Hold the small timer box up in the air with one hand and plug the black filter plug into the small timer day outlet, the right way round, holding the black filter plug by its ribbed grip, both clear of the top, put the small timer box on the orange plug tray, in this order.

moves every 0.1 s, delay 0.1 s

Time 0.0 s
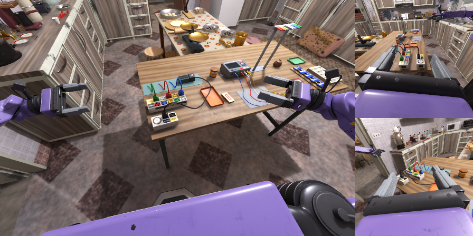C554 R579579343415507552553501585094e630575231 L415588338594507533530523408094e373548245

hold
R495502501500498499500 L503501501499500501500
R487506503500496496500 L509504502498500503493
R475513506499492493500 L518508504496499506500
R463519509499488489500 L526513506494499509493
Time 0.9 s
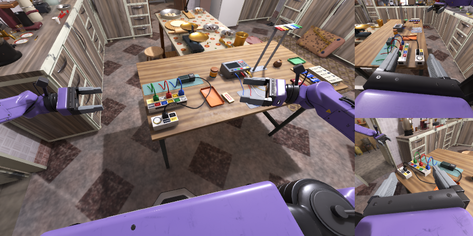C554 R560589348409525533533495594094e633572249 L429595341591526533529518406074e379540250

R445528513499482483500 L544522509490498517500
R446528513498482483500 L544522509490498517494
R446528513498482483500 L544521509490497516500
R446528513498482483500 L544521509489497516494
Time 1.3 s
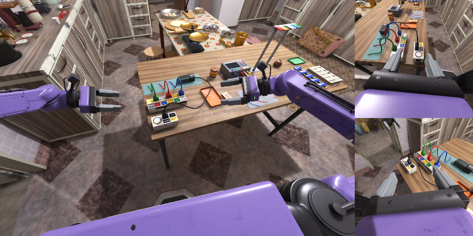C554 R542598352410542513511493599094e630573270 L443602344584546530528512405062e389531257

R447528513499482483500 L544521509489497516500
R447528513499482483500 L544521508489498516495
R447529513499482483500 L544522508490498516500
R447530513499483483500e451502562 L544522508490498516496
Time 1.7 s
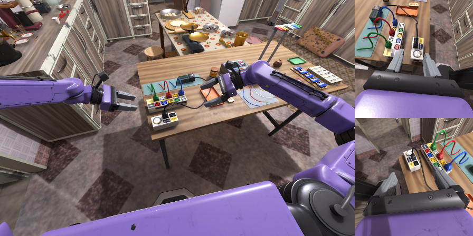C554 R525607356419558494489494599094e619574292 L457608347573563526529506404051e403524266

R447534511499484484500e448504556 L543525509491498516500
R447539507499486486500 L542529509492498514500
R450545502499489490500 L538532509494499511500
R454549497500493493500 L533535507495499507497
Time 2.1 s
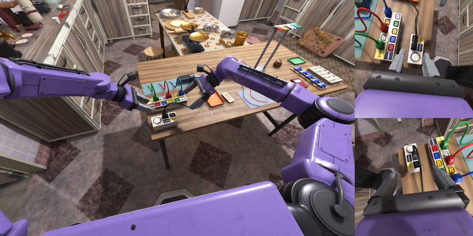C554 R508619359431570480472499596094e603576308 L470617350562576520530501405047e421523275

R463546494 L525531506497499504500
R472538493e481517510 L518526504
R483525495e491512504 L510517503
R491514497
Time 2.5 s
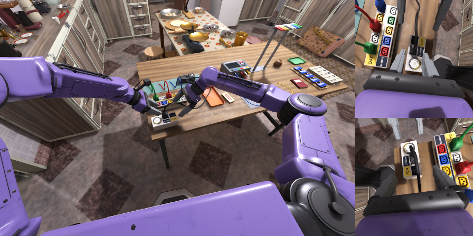C554 R498632357434572478469500595094e595580313 L478627352559579519531499405044e427527281

R497506499 L502503500
hold
hold
hold
L504507501500500500497
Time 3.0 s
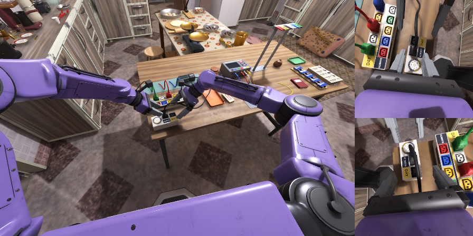C554 R497633357434572479469500595094e594580313 L478627352559579519531500405044e427528282

L509514502500500500495
L515522504
L519525505500500500497
L519525506
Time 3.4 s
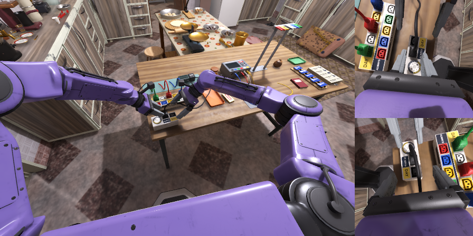C554 R497633357434572479469500595094e595580313 L481631353559579519531500405036e429532285

L516521505
L510514503
hold
hold
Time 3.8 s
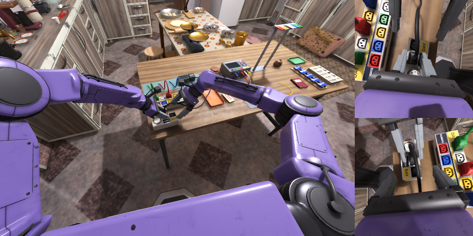C554 R497633357434572479469500595094e594580313 L486638354559579519531500405036e431536288

L501500500500500500494
L500500500
hold
hold
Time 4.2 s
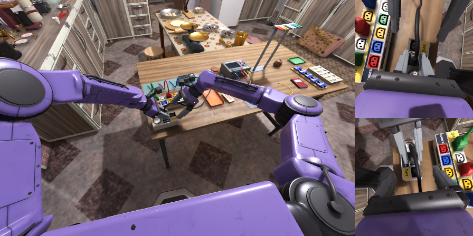C554 R497633357434572479469500595094e594580313 L486638354559579519531500405030e431536288

R499501499 L500500500500500500470
R494506495
R489513491500500500493
R484519488
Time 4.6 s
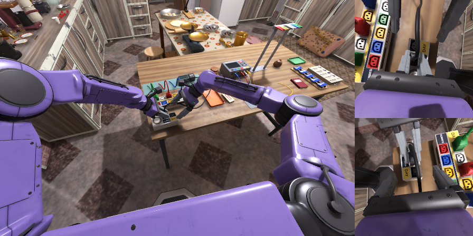C554 R496634357434572479469500595094e594581313 L486638354559579519531500405022e431536288

R482523488500500500486
R482522489
R484519491
R489513493
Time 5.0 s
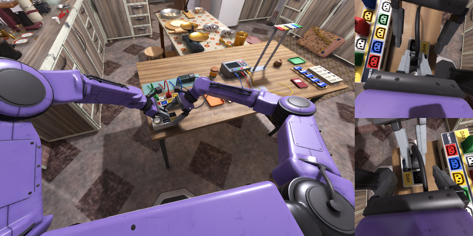C554 R491641353434572479469500595080e591583314 L486638354559579519531500405022e432536288

hold
hold
hold
hold
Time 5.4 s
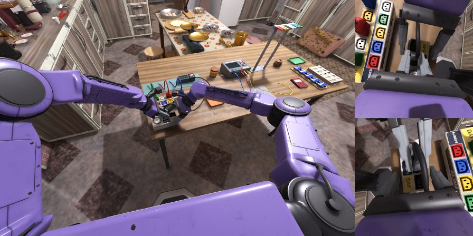C554 R489643352434572479469500595080e590584315 L486638354559579519531500405022e431536288

R499500500500500500460
R499500500500500500460
R499500500500500500460
R499500499500500500490
R499500499500500500490
R499500499500500500490
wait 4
R499503499500500499500e498504500 L500498500
R499506499 L500497500
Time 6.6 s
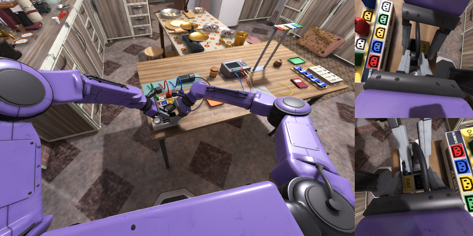C554 R489643352434572479470500595064e590584314 L486638354559579519531499405022e431536288

R499508499500500498500 L499495500
R499511499500500497500 L500493500
L500491500
L500489500
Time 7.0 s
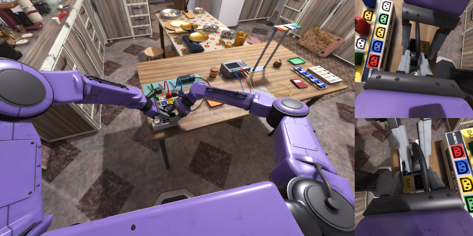C554 R488644352434572479469500595064e590585315 L485639354558579519531500405022e431536288

L500488500
L500488500
R500512499500500497500 L501487500
L501487500
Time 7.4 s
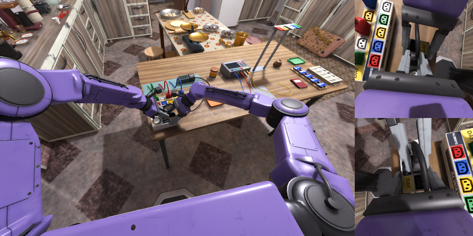C554 R488644352434572479469500595064e590585315 L485637354558579519531500405022e431535287

L501491500
L501495501
L500496503
L500496502
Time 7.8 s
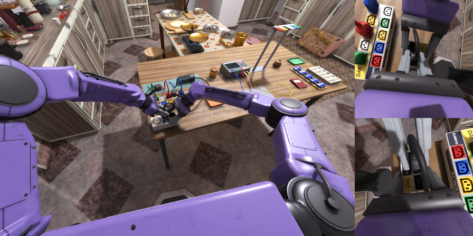C554 R488644352434572479469500595064e589585316 L486634354559579519531500405022e431533287

hold
hold
L500500502
hold
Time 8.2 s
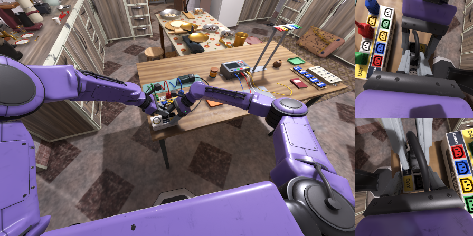C554 R488644352434572479469500595064e589585316 L486633354559579519531500405022e432533287

hold
R501506500500500499500 L500498502
R502501500500500500512 L501496502
R502500500 L501495502
R501497500500500501500 L502495501
R502499500499500503500 L506496501
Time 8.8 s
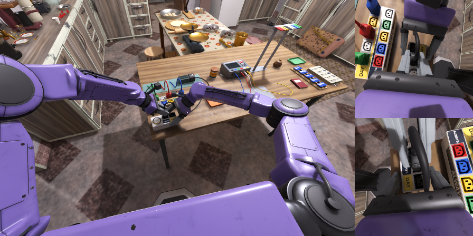C555 R489644352434572479469500595076e590585314 L486632354559579519531499405022e432532285

R504502500498500507500 L511497503
R508505503496500511500 L518499506
R511506505496500515500 L523500508
R512507504496500515500 L523500507
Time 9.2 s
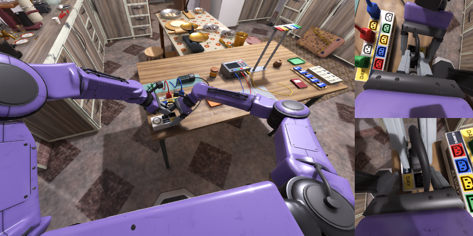C554 R490645352429566477469500595076e593589313 L490631355559579519531499405022e436533286

R510506503496500513500 L519499506501500500500
L512499503
hold
hold
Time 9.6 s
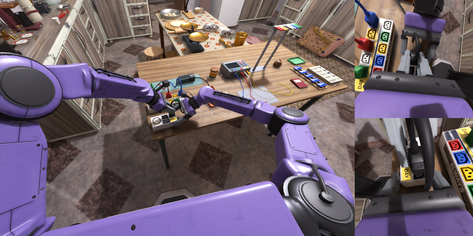C554 R493646353421555474469500595076e594593311 L495631357559579519531500405022e439534287

hold
hold
R500500500500500500460
R500500500500500500460 L500500500
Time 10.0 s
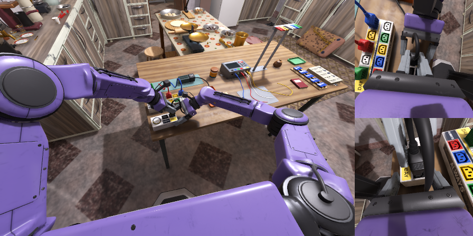C554 R493646353420555474469500595074e594593310 L495631357559579519531500405022e439534287

R500500500500500500460
R500500500500500500490
R500500500500500500490
R500500500500500500490
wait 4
R500493499e502501499 L500491500
R500483499 L500482500
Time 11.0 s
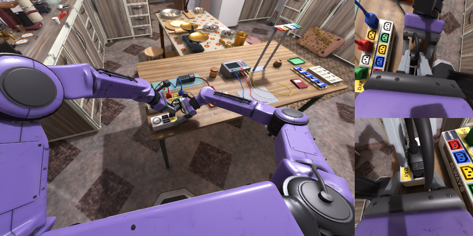C554 R493646353420555474469500595065e594593310 L495631357559579519531500405022e439534287

R503470499 L504468500
R508459499500501501500 L509459499500501500500e512480485
R517455500500502501500 L517455499500502500500
R525455500500503501500 L525457500500503500500
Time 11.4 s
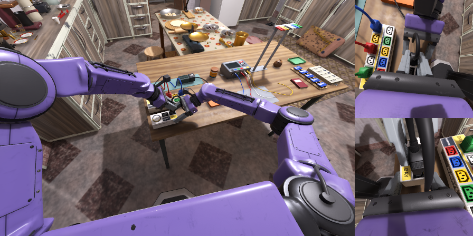C554 R495637353420555475470500595065e598588309 L497621357559579519530500405022e442527282

R532459501500503500500 L532462501500503500500
R534464501499503500500e526484483 L535468501500504499500
R530471501499503500500e521489485 L531477501
R524478500e516495487 L524484500500503499500
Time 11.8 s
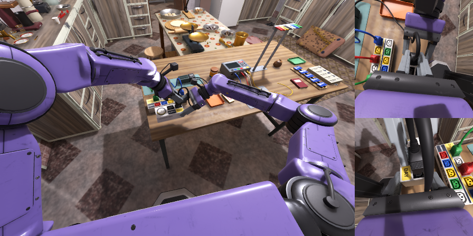C554 R504624354419555478474500596065e606583304 L506609357559579517527500404022e448525280

R514486500e510497491 L515491500
Re504498497
Le499501501
hold
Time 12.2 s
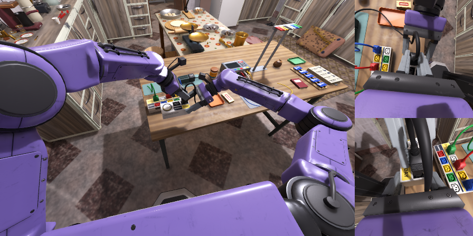C554 R509620354419555479475500597065e609582303 L511606358560578515525500403022e449525280

hold
L500500499
hold
hold
hold
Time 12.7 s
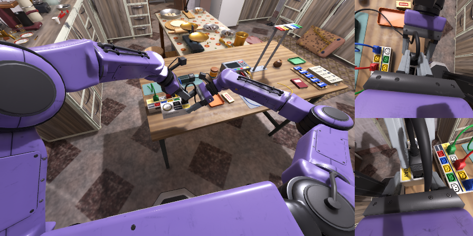C554 R509620354419555479475500597065e609581303 L511606357560578515525500403022e449525280

R500499499 L500501500
R500498499 L500502500
R500497499 L500503500500499501500
R500496500 L500504500
R500494500 L500505500
R500493500 L500506500500500500500
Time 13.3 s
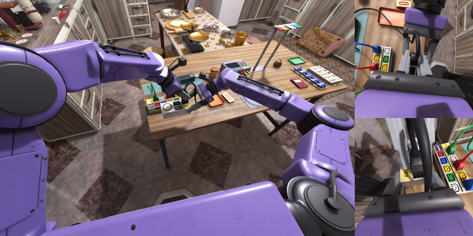C554 R509619354419555479475500597065e609581302 L511607358560579516526500403022e449526280

R500493500501500501500 L501507500
R499492499 L500509500e498505505
R500492499 L500510500e497506506
R500491499 L500510500e496506506
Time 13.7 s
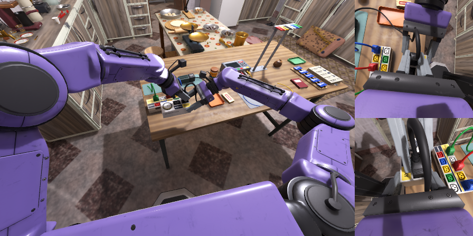C554 R510618354419555479475500597065e609581302 L511608358560578516525500403022e448527281

R500490499500500502500 L501511500500500502500e497506506
R500488500 L500512500e500506505
R499486500501500503500 L500514500
R500485500 L500515500
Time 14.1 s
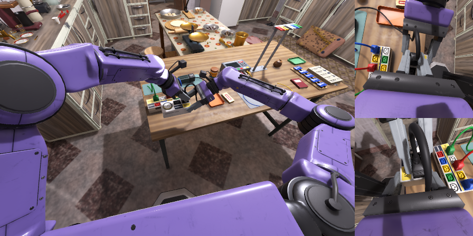C554 R510618354419555479475501597065e609580302 L512609358561578515525499403022e447527282

R499484499 L500516500
hold
R499488499 L499512500
R498490499501499503500 L499509500
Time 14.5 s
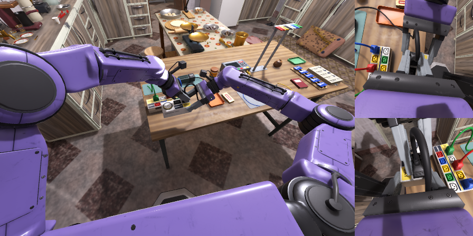C554 R510617354419555479476501597065e609580302 L512610358561578516525500403023e447528282

R498493499 L499506500
R498495499501499502500 L499503500
R498498499501499501500 L500501499500500501500
R499500498 L500498499
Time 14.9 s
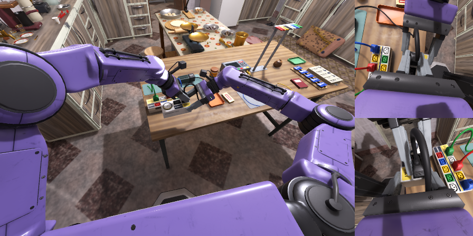C554 R510617354419555479476500597065e609580302 L511610358560578515525500403022e447527282

R499502498500499500500 L500496499
R499503499 L500495500
R499504499
hold
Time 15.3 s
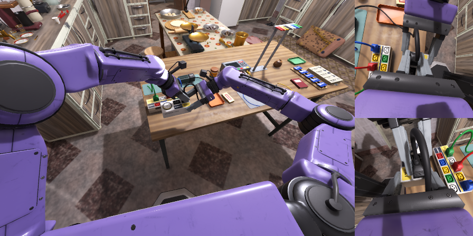C554 R509616354418554479475500597065e609580302 L511610358559579516526500403022e447527282

hold
R500503499 L500497500
R500502499 L501499500500500499518
hold
R499500499
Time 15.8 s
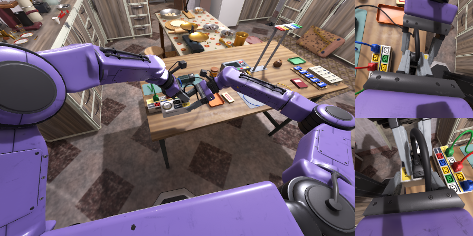C554 R509617354419554479475500597065e609580303 L511609358560579516526500403040e447527282

hold
L499500499
L495494498
L490487496
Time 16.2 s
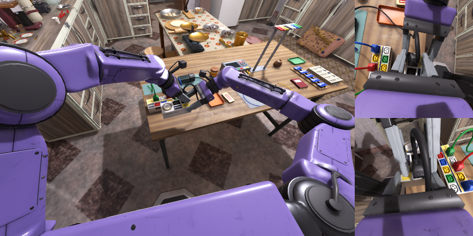C554 R509617354419555479475500597065e609580303 L511610358560579516525500403040e447527282

L482476494500500500503
R501499500500501501500 L477468492501500498509
R506499503500504501500 L475463488502500493500
R512498506501508501500 L476461485503500488507
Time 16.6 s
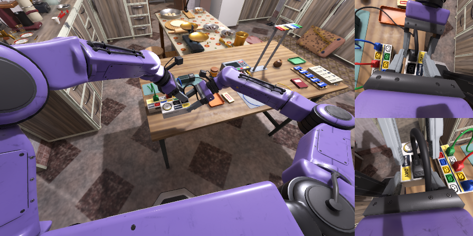C554 R509617354419555479475500597065e609580302 L506602356561578516526500403049e441521277

R522498511501514501500e518501481 L479463483504500484500
R527498514500518501500e522499476 L482466483504501484500
R524499511500515501500e517492482 L489477487503501488500
Re510482491 L494487493
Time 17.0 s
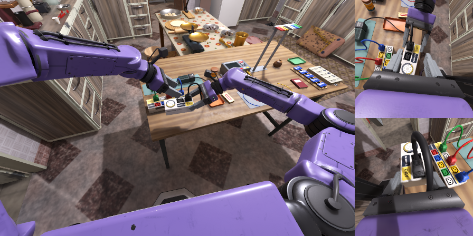C554 R516617357416554492490500600065e615580296 L499591351572566519526500403056e426518271

Re503477499
R502499501e499475502 Le498500501
R501499501e497474503 L500500500e499500501
Re496474504 Le500501500
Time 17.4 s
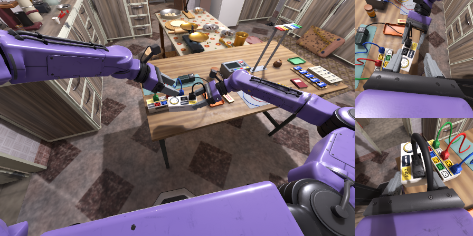C554 R518617358416554496495500600065e616572296 L498589350575564519525500403056e424518271

Re494472504
Re493472504
Re492470503
Re490470504
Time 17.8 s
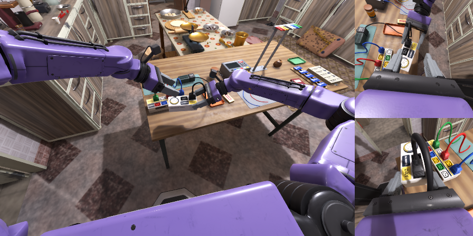C554 R518617358416554496495500600065e614563297 L498589350575564519525500403056e424518271

Re488469504
Re485468505
Re483468505
Re480467505
